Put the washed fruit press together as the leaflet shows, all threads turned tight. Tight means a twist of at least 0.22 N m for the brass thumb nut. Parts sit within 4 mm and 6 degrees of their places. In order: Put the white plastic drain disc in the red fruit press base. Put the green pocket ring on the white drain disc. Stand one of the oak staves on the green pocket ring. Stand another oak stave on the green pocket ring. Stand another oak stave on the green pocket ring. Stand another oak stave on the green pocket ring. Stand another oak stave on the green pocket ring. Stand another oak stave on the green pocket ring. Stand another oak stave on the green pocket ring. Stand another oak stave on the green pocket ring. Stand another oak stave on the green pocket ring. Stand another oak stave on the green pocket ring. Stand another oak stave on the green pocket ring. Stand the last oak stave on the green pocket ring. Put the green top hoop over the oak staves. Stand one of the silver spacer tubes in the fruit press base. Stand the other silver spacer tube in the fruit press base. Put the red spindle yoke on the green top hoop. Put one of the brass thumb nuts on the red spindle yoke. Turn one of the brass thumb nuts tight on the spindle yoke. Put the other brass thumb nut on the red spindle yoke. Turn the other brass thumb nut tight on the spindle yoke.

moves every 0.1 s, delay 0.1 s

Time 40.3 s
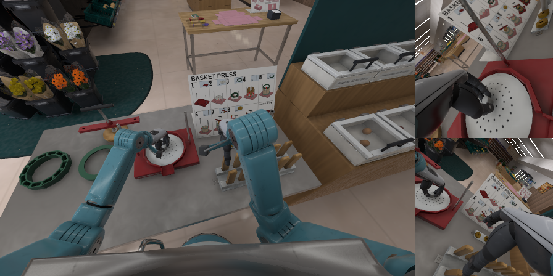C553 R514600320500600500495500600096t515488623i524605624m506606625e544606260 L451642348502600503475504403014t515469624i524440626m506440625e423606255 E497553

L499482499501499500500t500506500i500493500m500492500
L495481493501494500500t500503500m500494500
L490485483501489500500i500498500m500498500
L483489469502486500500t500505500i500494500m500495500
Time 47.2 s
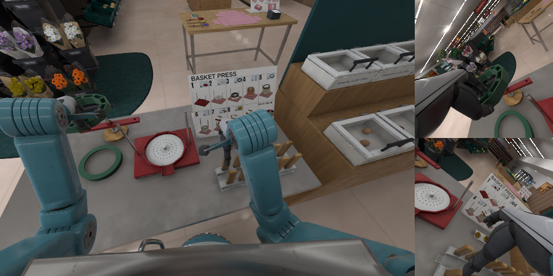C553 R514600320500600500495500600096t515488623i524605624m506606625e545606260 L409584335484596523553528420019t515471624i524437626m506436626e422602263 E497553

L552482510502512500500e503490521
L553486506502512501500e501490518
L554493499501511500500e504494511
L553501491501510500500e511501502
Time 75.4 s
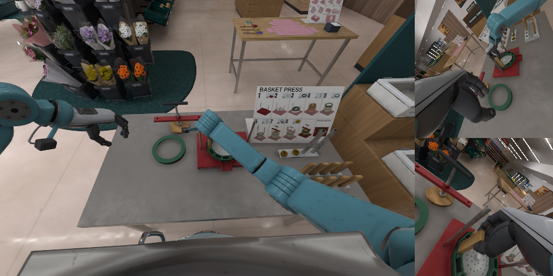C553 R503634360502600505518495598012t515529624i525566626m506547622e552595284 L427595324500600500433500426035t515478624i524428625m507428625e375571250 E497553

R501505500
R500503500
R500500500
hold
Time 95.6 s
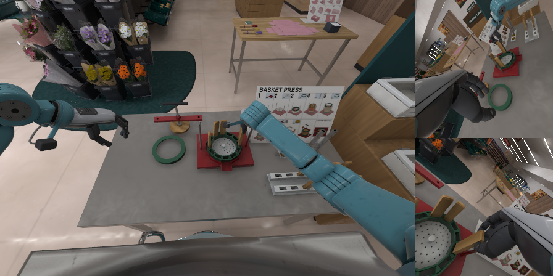C553 R540628362509599505517494598010t515530624i524566626m506544624e582593282 L427595324500600500433500426035t515478624i524428625m507428625e375571250 E497553

R501506500
R500506500
R500506500t503512497i498486495m500499499
R500505500
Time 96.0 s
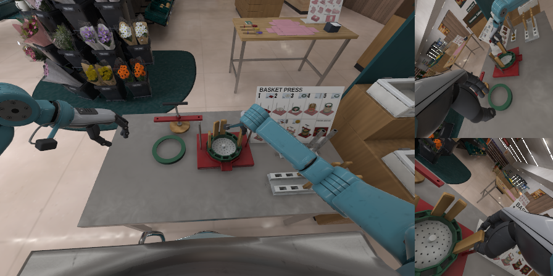C553 R541630362509599505517493598010t515530624i524566626m506544624e582593282 L427595324500600500433500426035t515478624i524428625m507428625e375571250 E497553

R500506500
R500506500
R500506500
R500505500
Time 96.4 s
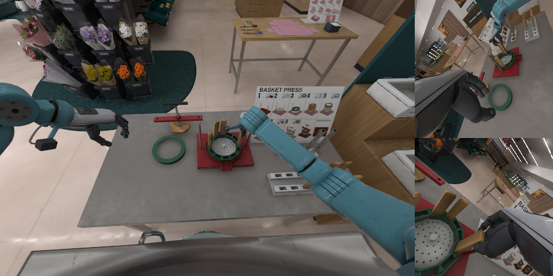C553 R541632362509599505517494598010t515529624i524565626m506544623e581594281 L427595324500600500433500426035t515478624i524428625m507428625e375571250 E497553

R500506500
R500505500
R500503500
hold
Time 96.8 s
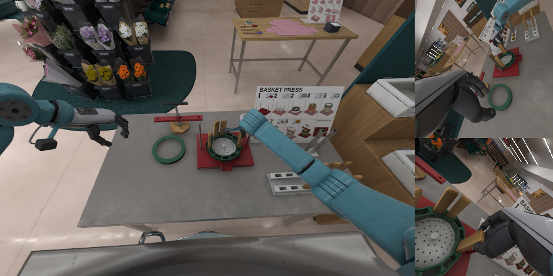C553 R541634362509599505517493598010t515529624i524565626m506543623e581594281 L427595324500600500433500426035t515478624i524428625m507428625e375571250 E497553

Ri498488496m500501500
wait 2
R500500500t502507498i499493498
R500499500t500499500i500499500m500499500
Ri500501500m500501500
Rt500498500i500501500m500502500
Rt500498500i500502500m500503500
R500498500t500497500i500502500m500503500
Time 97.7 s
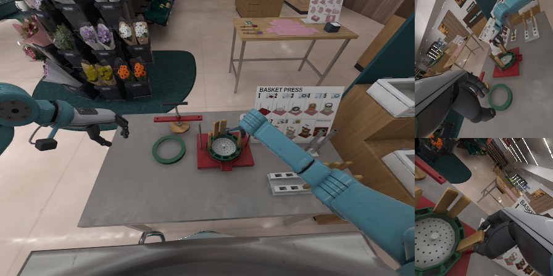C553 R541634362509599505517494598014t515527624i524568626m506545623e581594281 L427595324500600500433500426035t515478624i524428625m507428625e375571250 E497553

R500489500t500493500i499507499m501514501
R501477500t501492500i499508499m500517501
R502463499t501495500i500505499m500521502
R504454498t500507500i500496500m500510502
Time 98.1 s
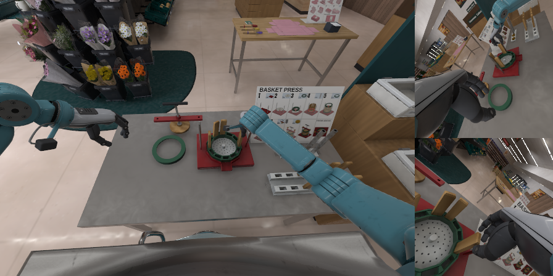C553 R541628362509599505517493598032t515520624i524574625m507559623e582592282 L427595324500600500433500426035t515478624i524428625m507428625e375571250 E497553

R510451497499499500500e512485512
R517454493499498500500t500507500i500496500
R529463489499498500500i500495500m500499500
R539474485499497501500t500502500i500499500m500499500
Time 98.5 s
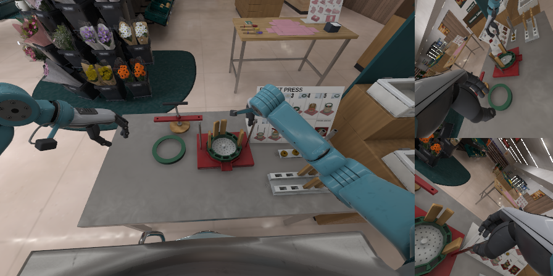C553 R546608360508600505515494599026t515527624i524570625m507566625e590587285 L427595324500600500433500426035t515478624i524428625m507428625e375571250 E497553

R546489481499497501500t501506499i499497500m500497499
R549500480500497501500t500499500i500501500m499500500
R548508478499497501500t500504499i500497499m500498499
R546511477499497502500t500497500i500498500m500501500
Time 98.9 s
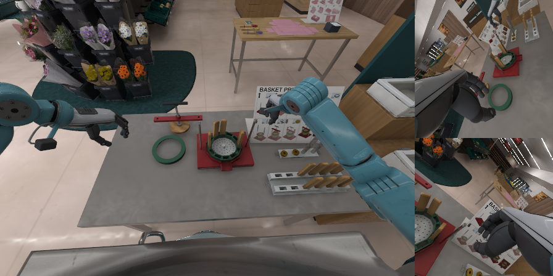C553 R565604352507600505510494599021t515530624i523568625m506565625e607584272 L427595324500600500433500426035t515478624i524428625m507428625e375571250 E497553

R544516475500497502500e540483455
R542520474500497501500t500497501m500501501
R540523473499497501500
R538525474499497501500
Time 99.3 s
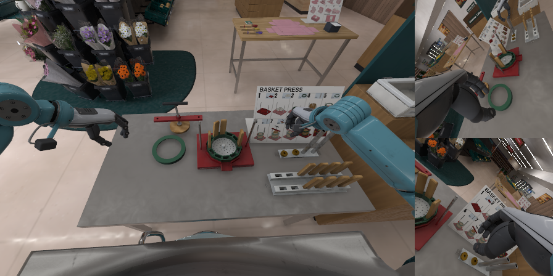C553 R584611341504600505506495600023t515528624i523565625m506566625e622576252 L427595324500600500433500426035t515478624i524428625m507428625e375571250 E497553

R537528474500497501500
R536530474500496501500
R534533475499496501500
R531535478499496501500
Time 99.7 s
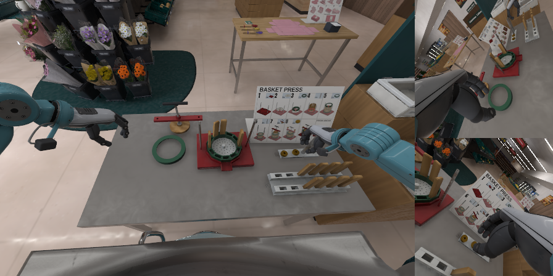C553 R599623330502600505500495600023t515527624i523565625m506566625e630564237 L427595324500600500433500426035t515478624i524428625m507428625e375571250 E497553

R524534483499496501500
R516530489499497501500
R508526494
R502520498
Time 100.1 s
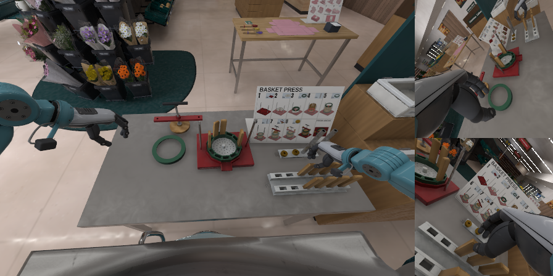C553 R608636324500600504495496600023t515527624i523565625m506566625e630564233 L427595324500600500433500426035t515478624i524428625m507428625e375571250 E497553

R500512500500500500500
hold
hold
hold
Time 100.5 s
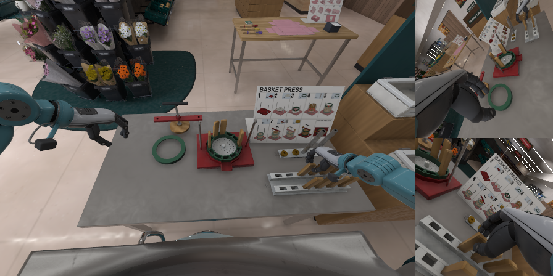C553 R608641324500600504495496600023t515527624i523565625m506566625e629566233 L427595324500600500433500426035t515478624i524428625m507428625e375571250 E497553

R500502499500499500500t500506500i500496500m500495500
R500504499
Ri500496500m500494500
Rt500505500i500495500m500494500
